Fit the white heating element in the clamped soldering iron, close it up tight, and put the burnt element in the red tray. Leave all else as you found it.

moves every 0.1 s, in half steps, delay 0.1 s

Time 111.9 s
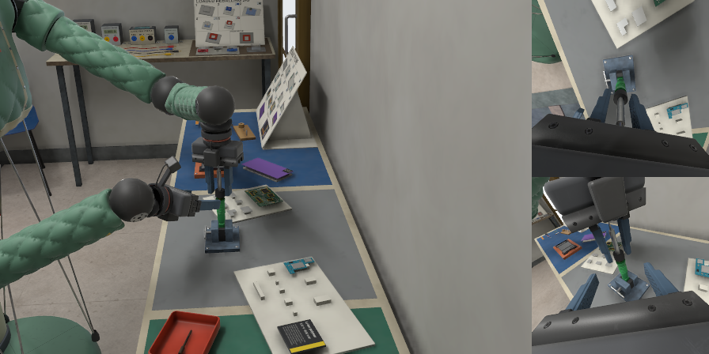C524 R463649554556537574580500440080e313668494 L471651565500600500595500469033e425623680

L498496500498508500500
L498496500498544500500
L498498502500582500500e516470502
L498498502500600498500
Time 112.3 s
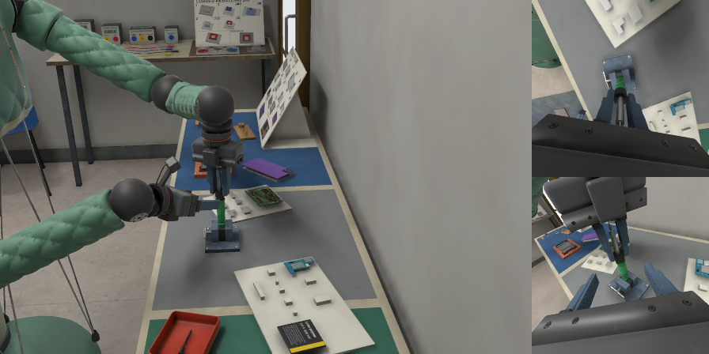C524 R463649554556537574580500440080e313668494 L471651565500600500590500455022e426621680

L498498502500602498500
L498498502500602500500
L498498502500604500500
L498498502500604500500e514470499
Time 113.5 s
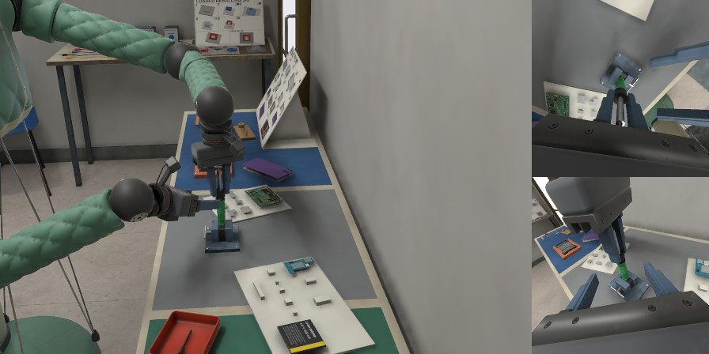C524 R463649554556537574580500440080e313668494 L471651565500600500409500458022e436598687

L498498502500602500500
L498498502500602500500
L498498502500604500500
L498498502500604500500e503488490
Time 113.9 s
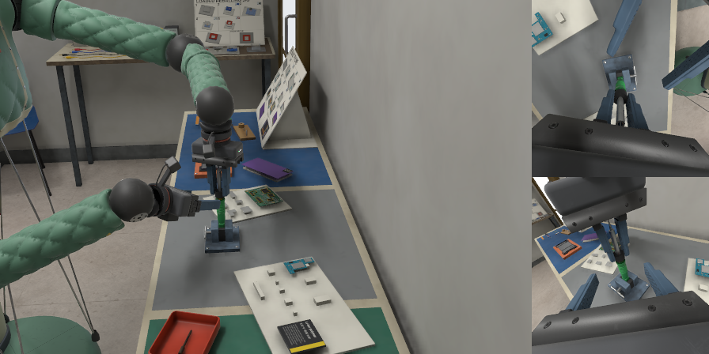C524 R463649554556537574580500440080e313668494 L471651565500600500410500544022e438592687

L498498502500604500500
L496498500500602500500
L496498502500606500500
L498498502500606500500
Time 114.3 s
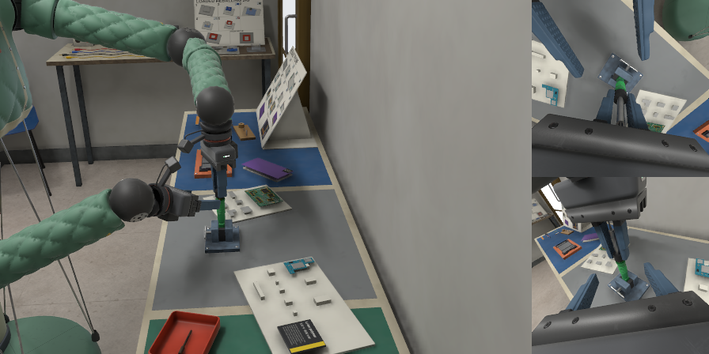C524 R463649554556537574580500440080e313668494 L471651565500600500467500594022e439587687

L498498502500602500500
L498498500500602500500
L498498500500604500500
L496498502500604500500
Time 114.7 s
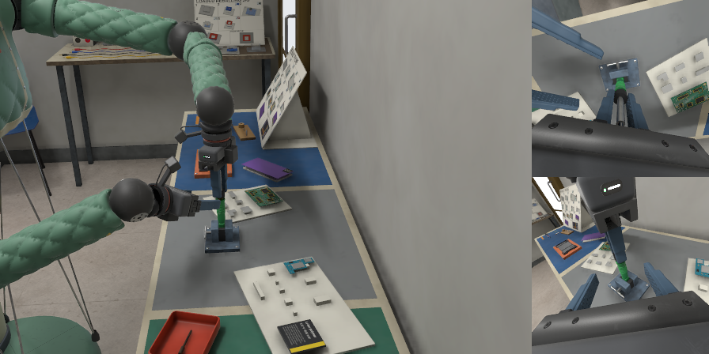C524 R463649554556537574580500440080e313668494 L471651565500600500544500590022e440583687

L496498502500596500500e499500490
L498498502500560500500
L498498502500520500500
hold
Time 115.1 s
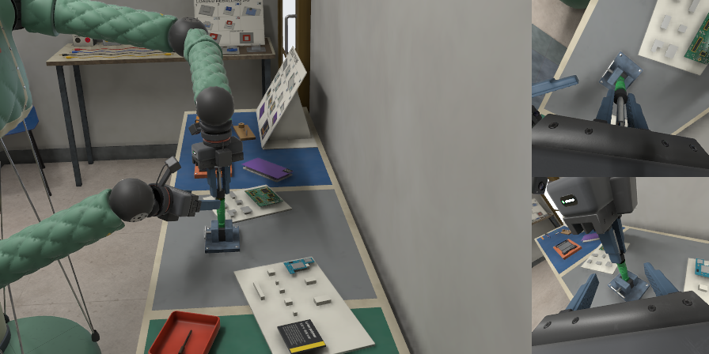C524 R463649554556537574580500440080e313668494 L471651565500600500589500545022e440581687

hold
L498498502500500500511
hold
hold
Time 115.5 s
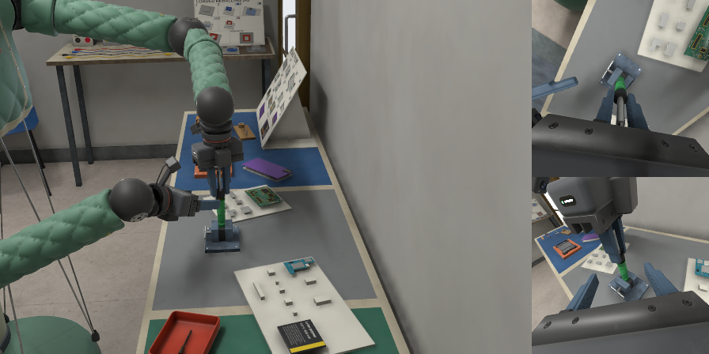C524 R463649554556537574580500440080e313668494 L471651565500600500590500544025e440581687

hold
L496496502500476500500
L496494502500434500500
L498496502500408500500
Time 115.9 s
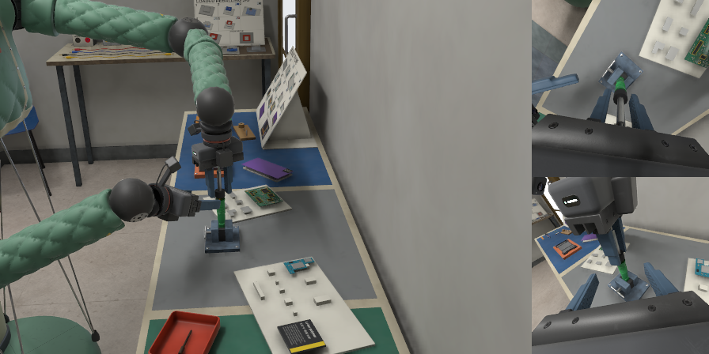C524 R463649554556537574580500440080e313668494 L471652565500600500583500556033e440581687

L498498502500400498500
L498498500500396498500
L498496500498396500500
L498496502498396500500
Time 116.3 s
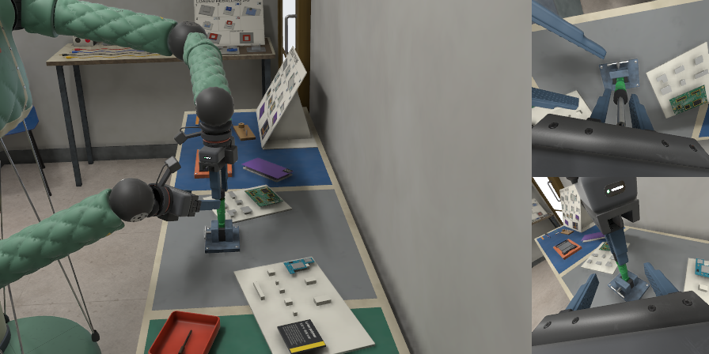C524 R463649554556537574580500440080e313668494 L471652565500600500520500598033e440584687

L496496504500396500500e493530491
L496496502500396500500
L498498502500398500500
L498496502500398500500
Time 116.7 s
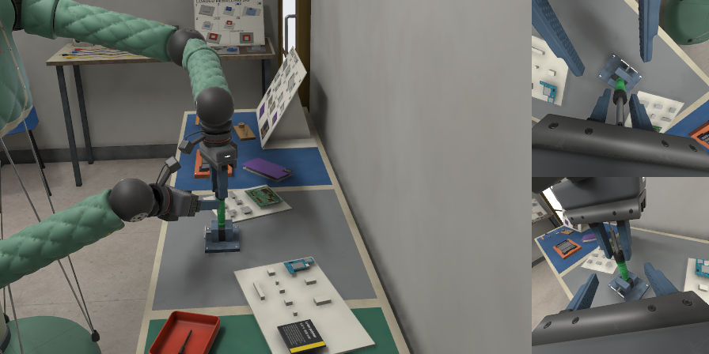C524 R463649554556537574580500440080e313668494 L471652565500600500453500588033e438589687

L496498502500396500500
L498496500500396498500
L498496500500396498500e490532485
L496498502500398500500
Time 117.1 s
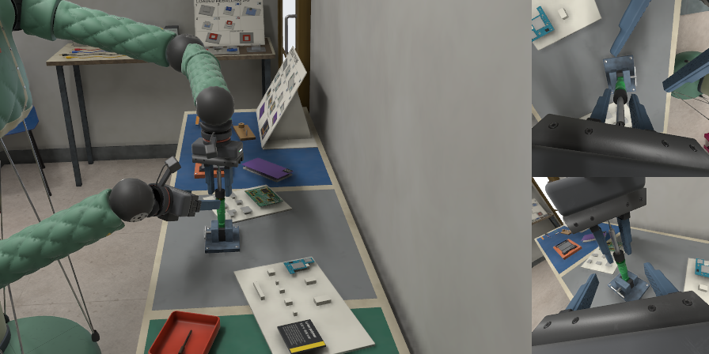C524 R463649554556537574580500440080e313668494 L471651565500600500402500520033e437593687

L498498502500398500500
L498496502500396500500
L498498502500396500500
L498496502500396500500e486536483
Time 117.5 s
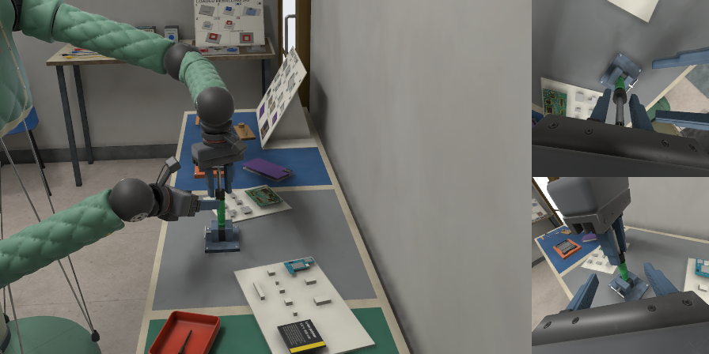C524 R463649554556537574580500440080e313668494 L471652565500600500417500445033e436599687

L498496502500398498500
L496498502500398498500
L496498502500396500500
L498496502500396500500
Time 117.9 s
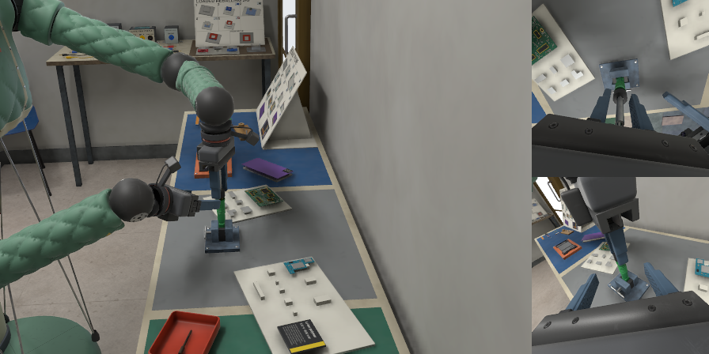C524 R463649554556537574580500440080e313668494 L471652565500600500479500402033e433606686

L498498502500394500500e482540478
L498498502500396500500
L498498502500396500500
L498496502500396500500
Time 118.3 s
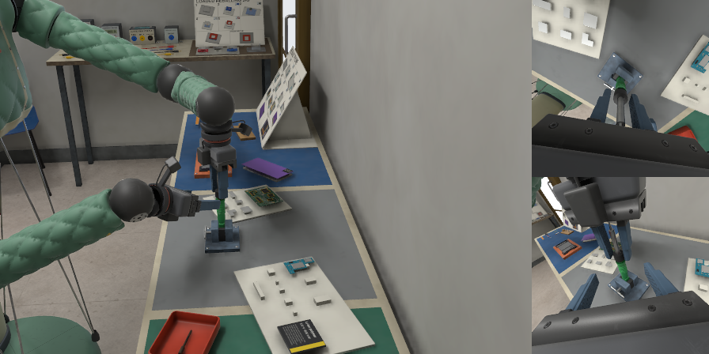C524 R463649554556537574580500440080e313668494 L471652565500600500555500417033e429614683

L496496500500396500500
L498496502500422500500e481532474
L498498502500462500500
hold
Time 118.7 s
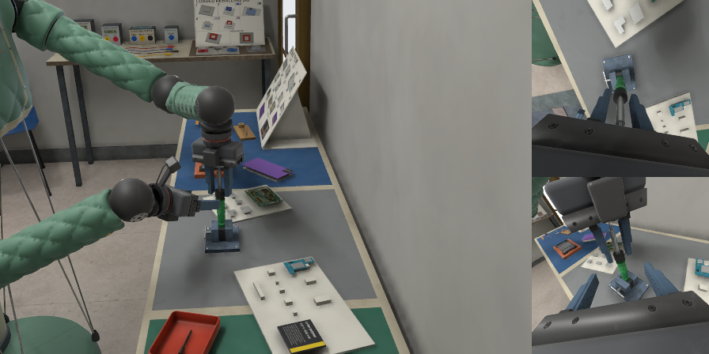C524 R463649554556537574580500440080e313668494 L471651565499600499594500467033e425622680

hold
L498496502500500498467
hold
L498496500
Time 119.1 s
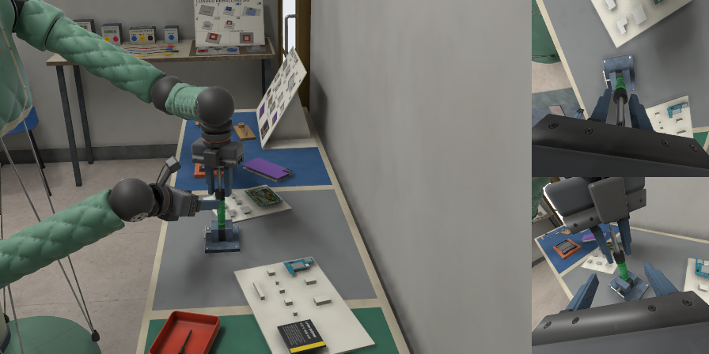C524 R463649554556537574580500440080e313668494 L471652565500600500595500468032e425623680

hold
L498496500500508500500
L498496500500544500500
L498496502500582500500
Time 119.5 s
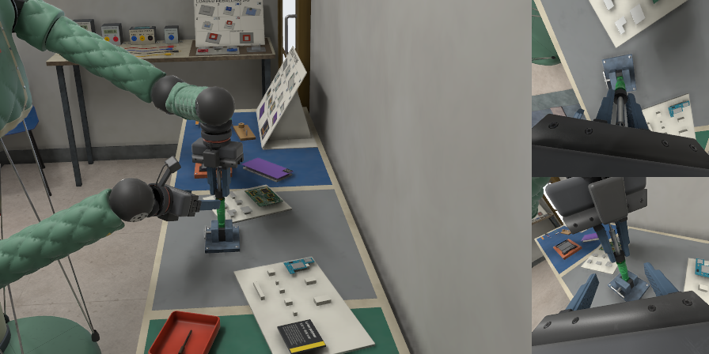C524 R463649554556537574580500440080e313668494 L471652565500600500593500462022e425622680

L498496502500600500500
L498496502498602500500
L498496502498602500500
L498496502498606498500e514470501
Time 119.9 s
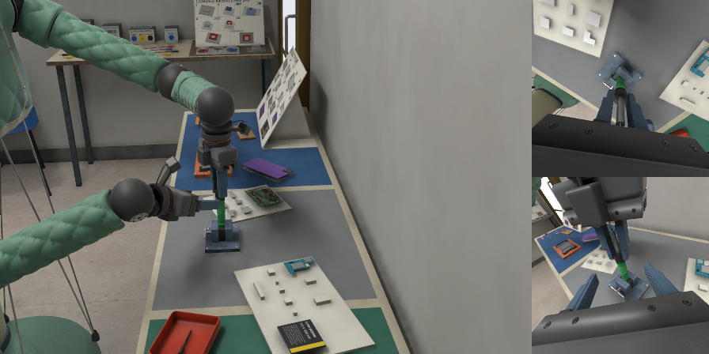C524 R463649554556537574580500440080e313668494 L471652565500600500542500409022e429614683

L498496500500604498500
L496496500500604500500
L498496502500604500500
L498496502498604500500
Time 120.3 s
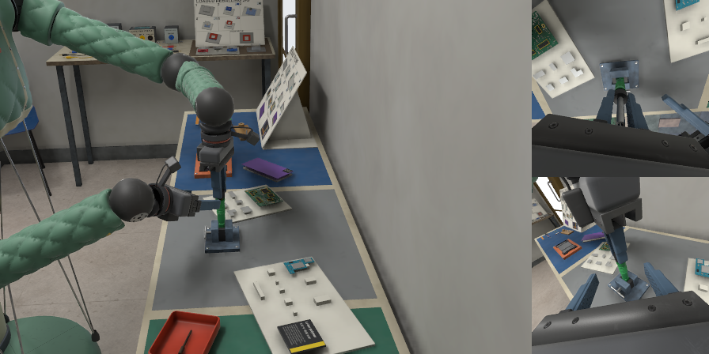C524 R463649554556537574580500440080e313668494 L471652565500600501475501403022e433606685

L498496502498602500500
L498496502500604500500
L498496502500606500500e507478491
L498496502500606500500
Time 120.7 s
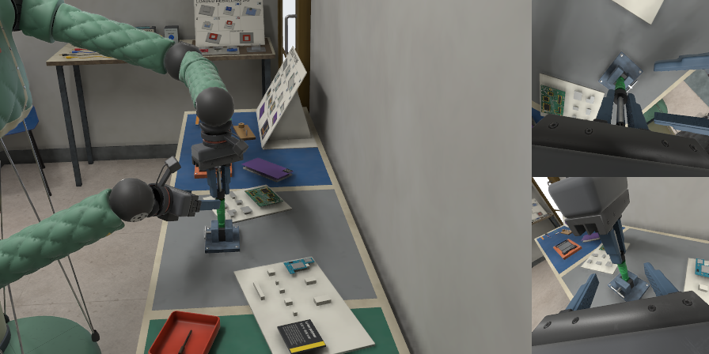C524 R463649554556537574580500440080e313668494 L471652565500600500414500449022e436599686

L498496502500604500500
L498496502500600500500
L498496502498602500500
L498496502498604500500
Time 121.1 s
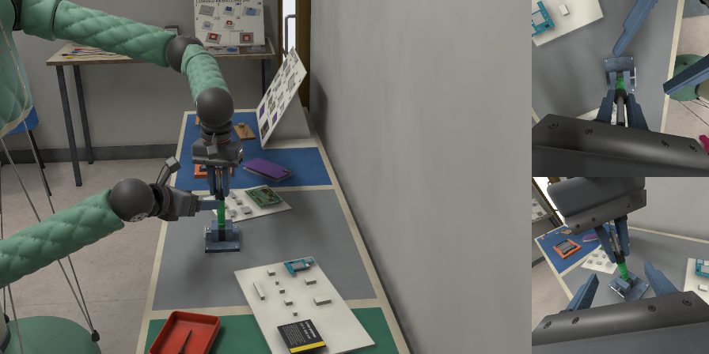C524 R463649554556537574580500440080e313668494 L471652565500600500403500525022e437593687

L498496500500604498500
L498496500500604498500e503488488
L498496500498604500500
L498496502498602500500
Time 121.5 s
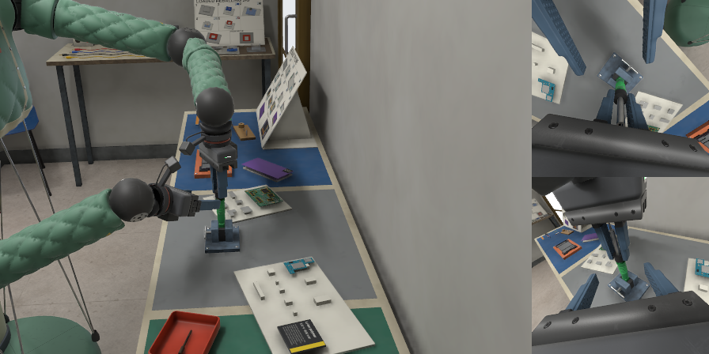C524 R463649554556537574580500440080e313668494 L471652565500600501459499591022e439588687

L498496500498602500500
L498496500498602500500
L496496500498606498500
L496496500498602500500
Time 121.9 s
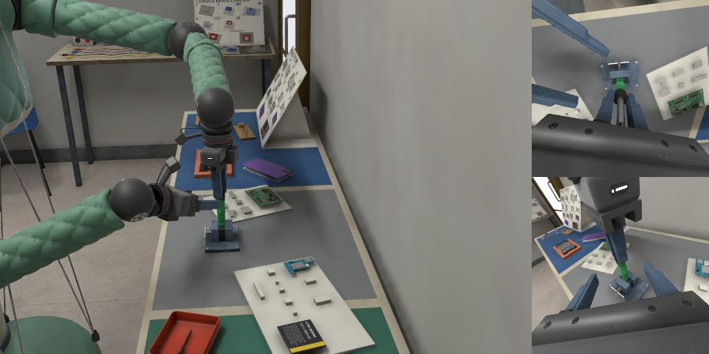C524 R463649554556537574580500440080e313668494 L471652565500600501526500597022e440584687

L498496500500604500500
L498496500500598500500
L498496502498560500500
hold
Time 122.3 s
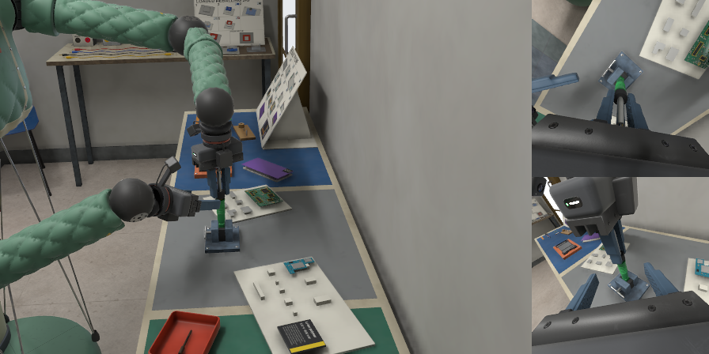C524 R463649554556537574580500440080e313668494 L471652565500600501586499552022e440580686

hold
hold
L496496500500500500511
hold
hold
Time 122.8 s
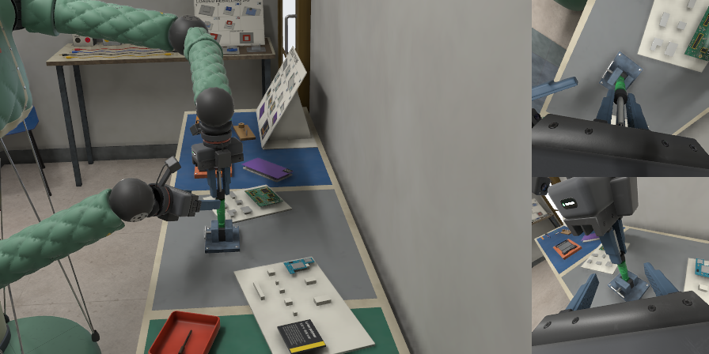C524 R463649554556537574580500440080e313668494 L471652565500600500590500544022e440579687

hold
L498496504498476500500
L498496504498434500500e495526492
L498498502500406500500
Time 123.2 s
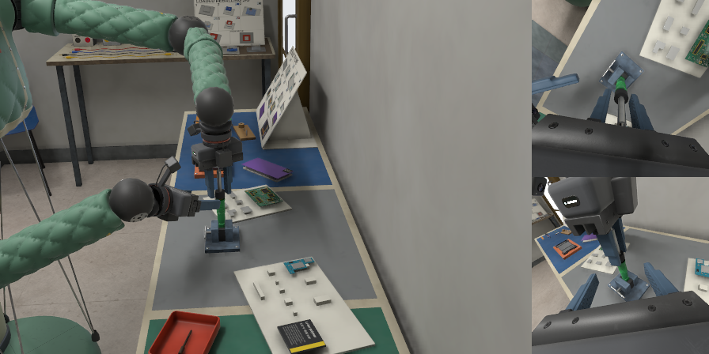C524 R463649554556537574580500440080e313668494 L471652565500600500583500556033e440580687

L498498502500398500500
L498498502500396500500
L498496502500396500500
L498496500500398500500
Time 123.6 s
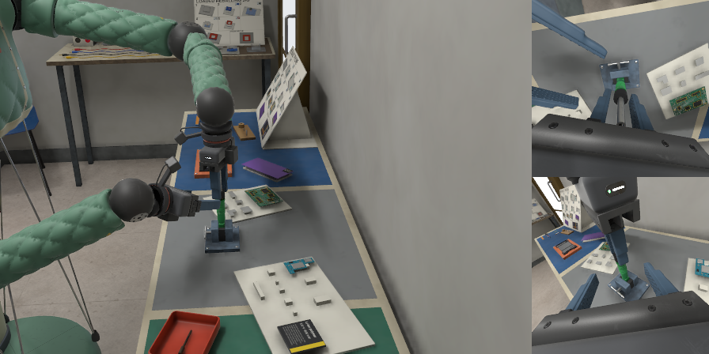C524 R463649554556537574580500440080e313668494 L471652565500600500520500598033e440584687

L498496502500396500500
L496498502500396500500e493530489
L496498502500398500500
L498498502500400498500
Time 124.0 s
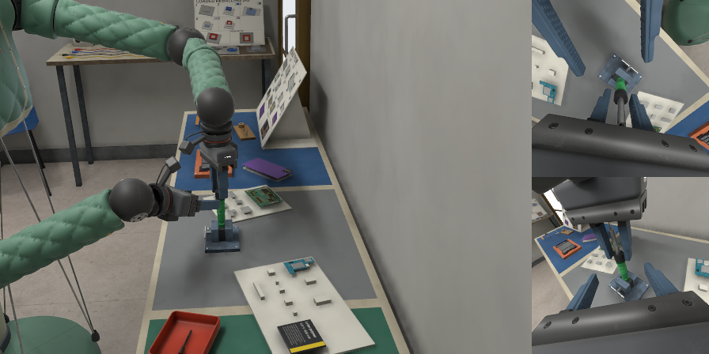C524 R463649554556537574580500440080e313668494 L471652565500600500444500583033e439588687

L498496502500398498500
L496498502500394500500
L498496502500396500500e491532487
L498496502500398500500
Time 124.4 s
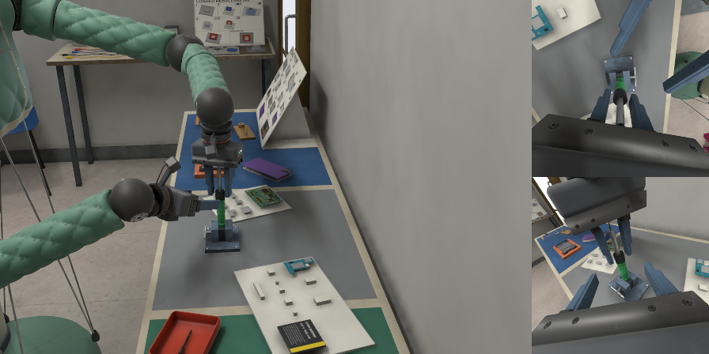C524 R463649554556537574580500440080e313668494 L471652565500600500402500520033e437592687

L498498500500396500500
L498496502500398498500
L496496502500398498500
L498496502500398500500e486536483
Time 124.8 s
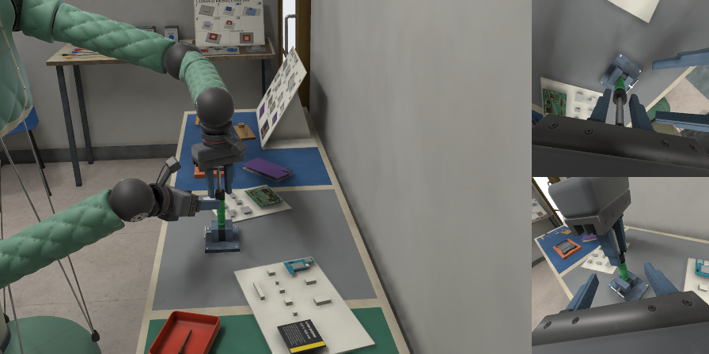C524 R463649554556537574580500440080e314668494 L471652565500600500417500445033e436598686

L498498502500396500500
L496500502500396500500
L498496502500396500500
L498496502500396500500
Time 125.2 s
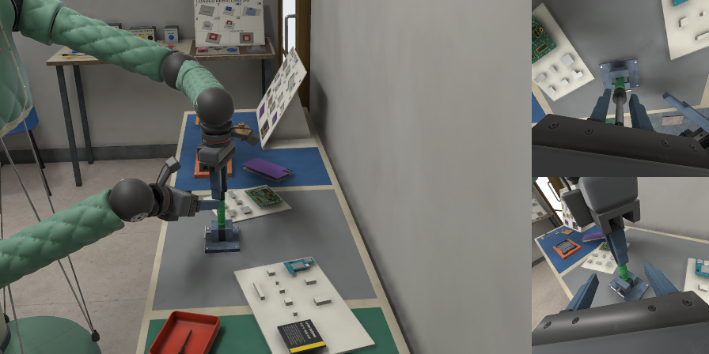C524 R463649554556537574580500440080e313668494 L471652565500600500479500402033e433606685

L498496502500394498500e482538480
L498498502500398498500
L496498502500398500500
L496498500500396500500
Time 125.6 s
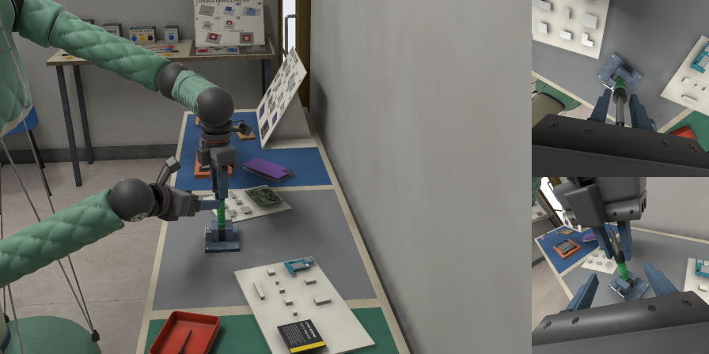C524 R463649554556537574580500440080e313668494 L471652565500600500555500417033e430613684

L498498500500396500500
L500496502500422500500
L498496504500464500500
L496496502500490500500
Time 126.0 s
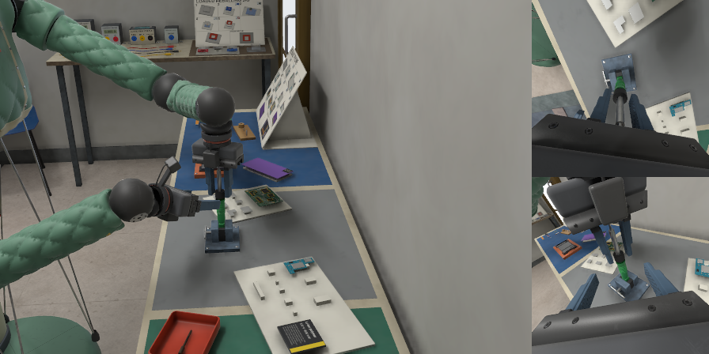C524 R463649554556537574580500440080e313668494 L471652565500600500594500467033e426621681

hold
hold
L498496502500500500467
hold
hold
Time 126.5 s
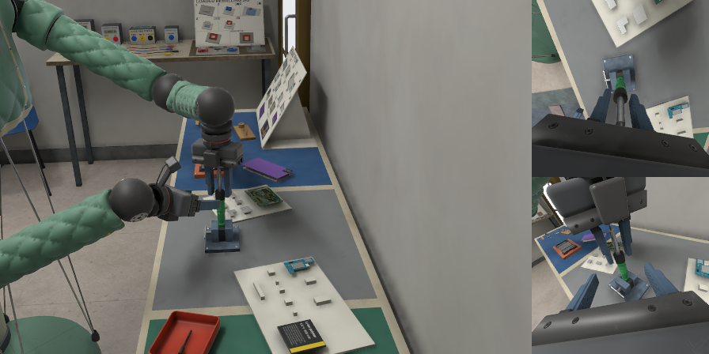C524 R463649554556537574580500440080e313668494 L471652565500600500595500469033e425621680

hold
hold
hold
L498496502500524500500
L498496502500566500500e512478499
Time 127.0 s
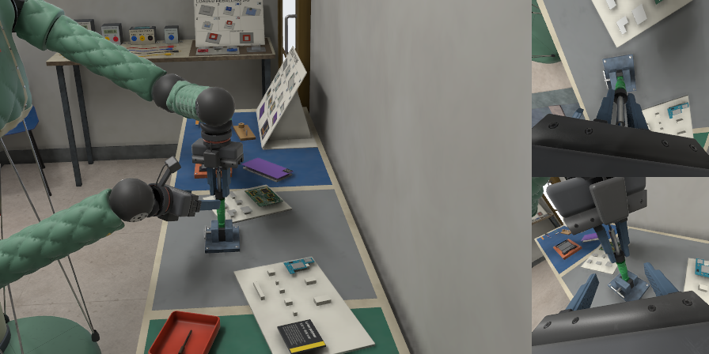C524 R463649554556537574580500440080e313668494 L471652565500600500594500467022e425621680

L498498502500594500500
L498496502500604500500
L498496502500602500500
L498496502500604500500
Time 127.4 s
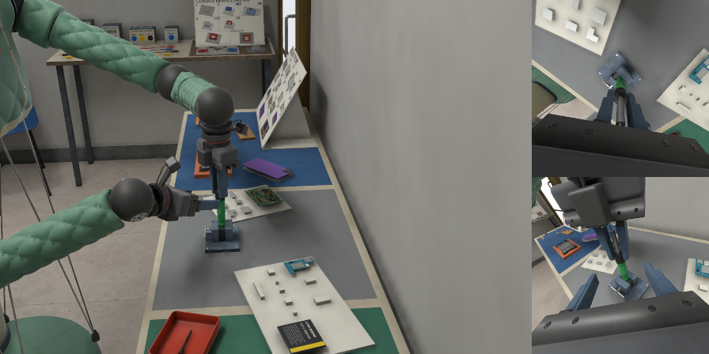C524 R463649554556537574580500440080e313668494 L471652565500600500551501414022e429614683

L498496502498604498500
L498496502498602498500e512472499
L498496502500604500500
L498496500500602500500
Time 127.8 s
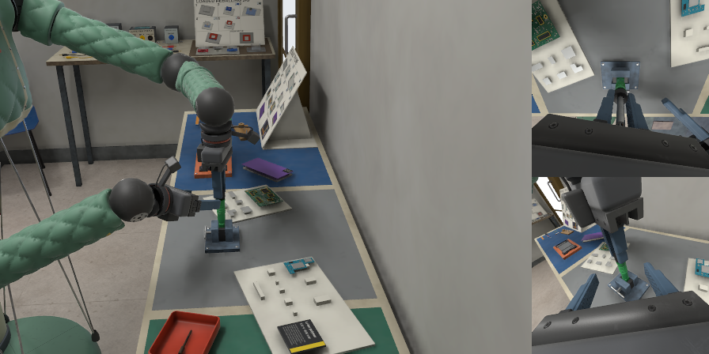C524 R463649554556537574580500440080e313668494 L471652565500600500475500403022e433606685

L498498500498604500500
L498496502498602500500
L498496502498602500500
L498496500498602500500e505482493
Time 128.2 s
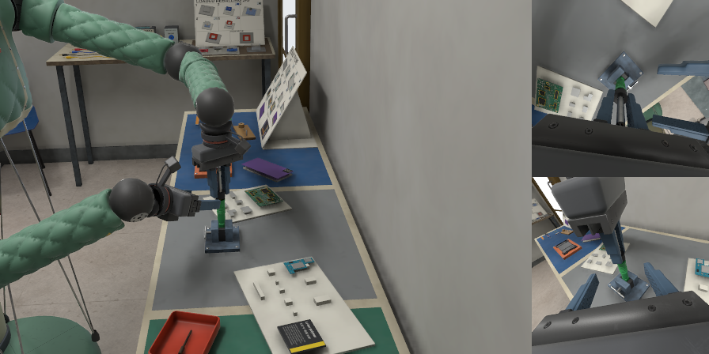C524 R463649554556537574580500440080e313668494 L471652565500600501414500450022e435599686

L498496500498604500500
L496496500498604500500
L496496500498604500500
L498496500500600500500
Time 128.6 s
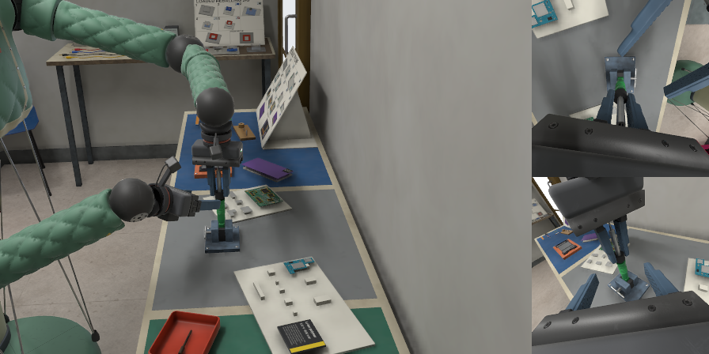C524 R463649554556537574580500440080e313668494 L471652565500600500404500526022e437593687

L498496500498602500500
L498498502498604500500e503490490
L496498502498604500500
L496496500498604500500
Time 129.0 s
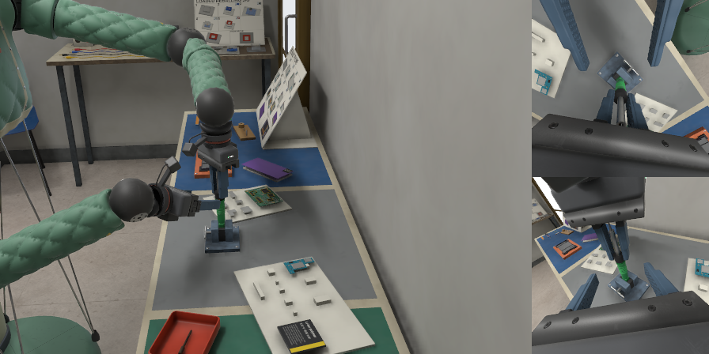C524 R463649554556537574580500440080e313668494 L471652565500600500441500581022e439588687

L498496500500602500500
L498496500500604500500
L496496500498604500500
L496496502498604500500
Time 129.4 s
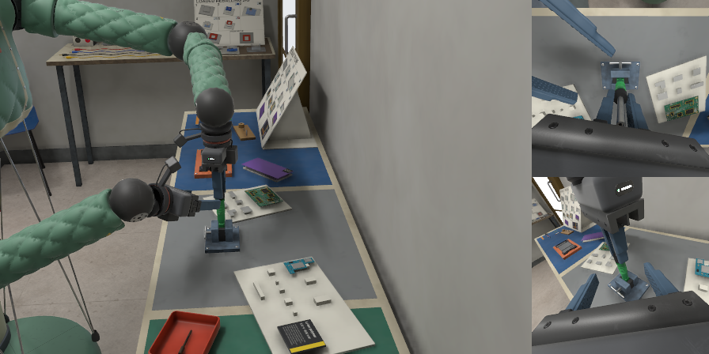C524 R463649554556537574580500440080e313668494 L471652565500600501516499599022e440583687

L498496502500608500500
L498496500500606500500e500498484
L498496500498580500500
L498496500498540500500
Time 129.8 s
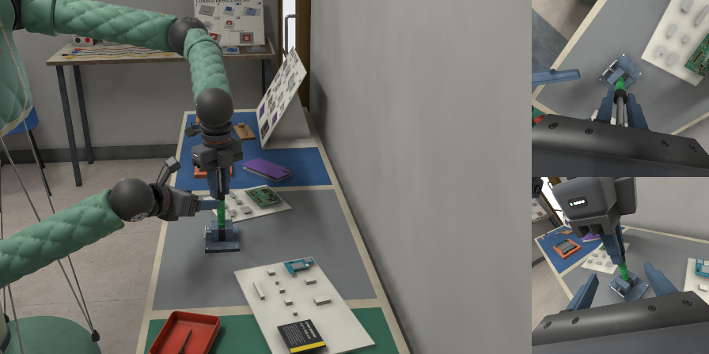C524 R463649554556537574580500440080e313668494 L471652565500600501585500553022e440580687

hold
L496496502500504500500
hold
L498496500500502500528
hold
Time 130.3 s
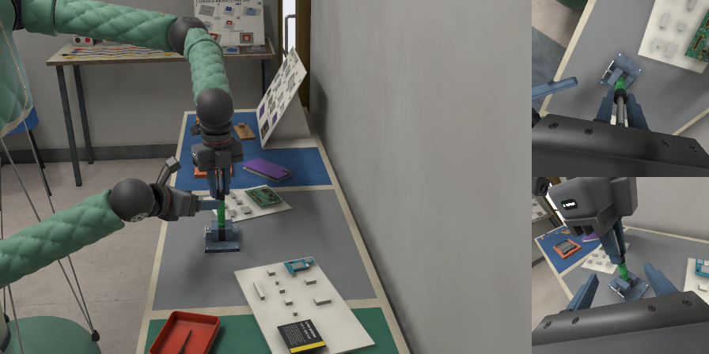C524 R463649554556537574580500440080e313668494 L471652565500600500589500545022e440580687

hold
L498498502
hold
hold
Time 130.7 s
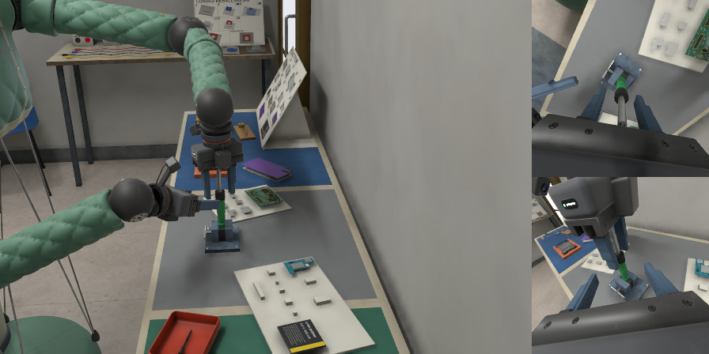C524 R463649554556537574580500440080e313668494 L471652564500600500590500544050e440580686

hold
hold
R491492495 L496478502
R484488486 L498458502
R480484478 L498430502
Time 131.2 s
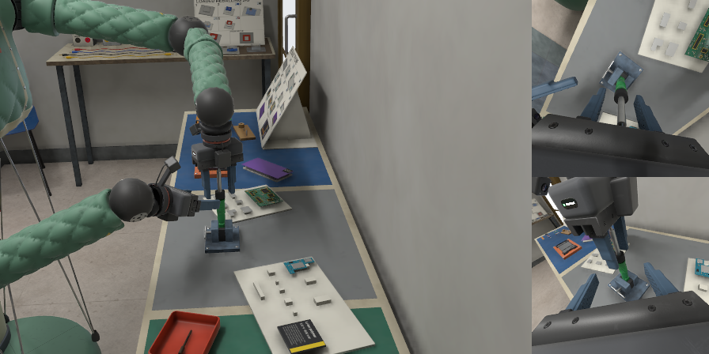C524 R462649553556537574580500440080e313668493 L471651565500600500590500544050e440579687

R475482472 L496408502
R473482469 L495396507
R475482470 L489396513500496500500
R480482478 L474422539500486500500
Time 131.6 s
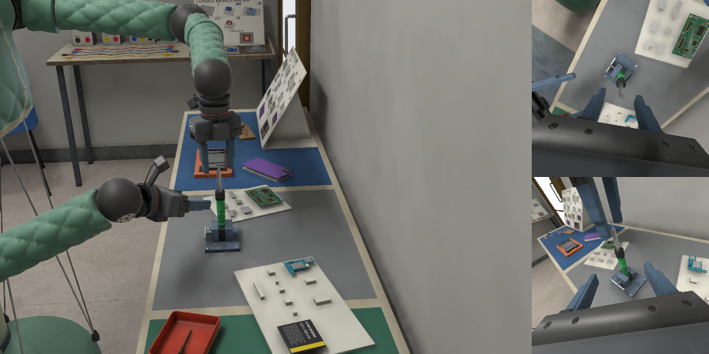C524 R457646547556537574580500439080e308666489 L471632565500600500590500544050e442569688

R484488484 L460446562500476500500
R491492493 L462470560500478500500
L472486541500486502500
R498498500 L484494518500492502500
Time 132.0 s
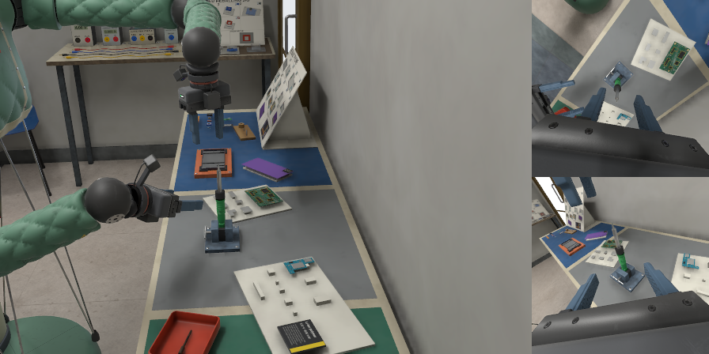C524 R454643543556537574580500439080e305664487 L464620575501600500583499556050e442563700

hold
L498498500
hold
hold
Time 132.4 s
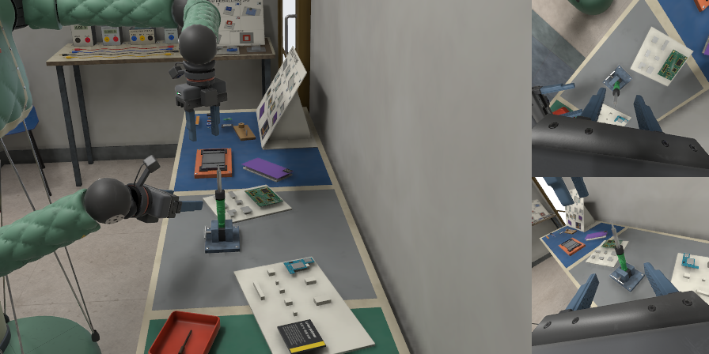C524 R454644543556537574580500440080e305664487 L463620577500600500581500559050e442563702

hold
R498496504 L496496504
R498496504 L496496504
hold
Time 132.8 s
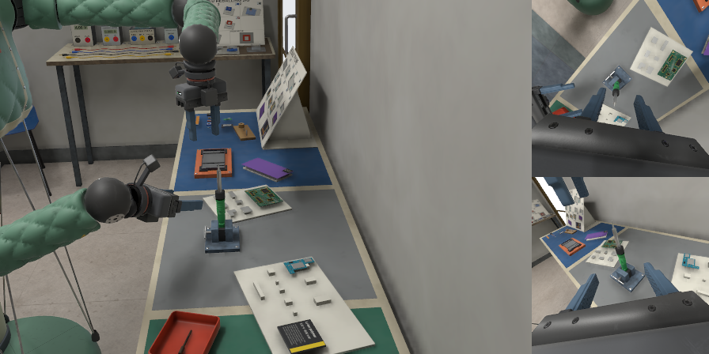C524 R454644543556537574580500440080e305664487 L462620577500600500581500559050e442563702

hold
hold
hold
R496496502
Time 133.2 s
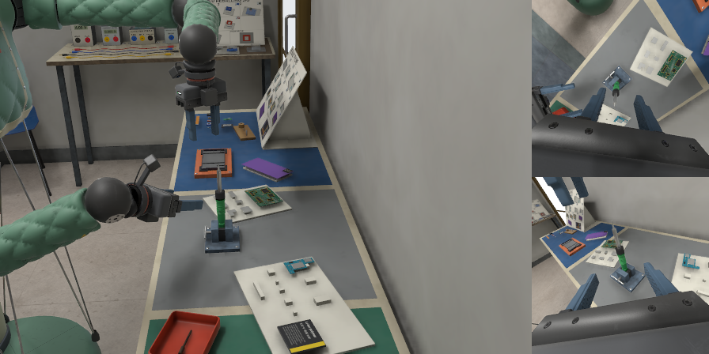C524 R454644543556537574580500440080e305664487 L462620577500600500581500559050e442563702

hold
hold
hold
hold
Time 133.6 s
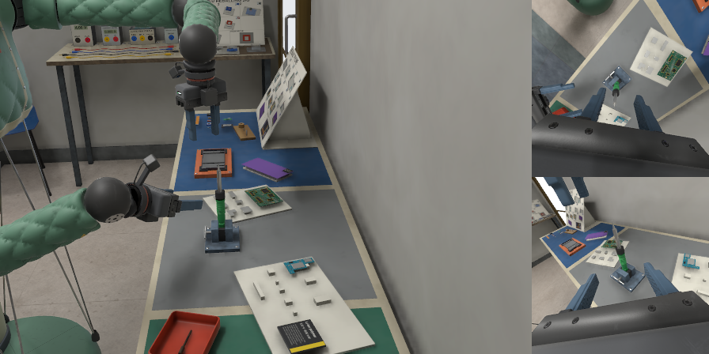C524 R454643543556537574580500440080e305664487 L462620577500600500581500559050e442563702

done
